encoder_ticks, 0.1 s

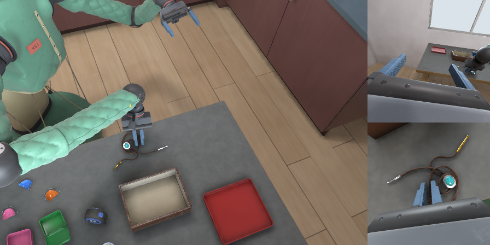R joints 113 45 -120 122 78 -89 -45, 688 -244 15, 22 -38 -90, -87 -50 0, 13. L joints 31 39 -8 131 -118 54 -2, 720 208 236, 73 -68 -7, -69 -72 -12, 110. Torso joints 453. Camera 977 -817 1164, -11 53 -84, 95 30 7
3337,2561,688,3436,2937,1037,1538,13,2406,2493,1958,3535,705,2665,2027,110,453

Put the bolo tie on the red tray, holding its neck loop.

3337,2561,688,3436,2937,1037,1537,10,2406,2493,1958,3535,705,2665,2027,110,453
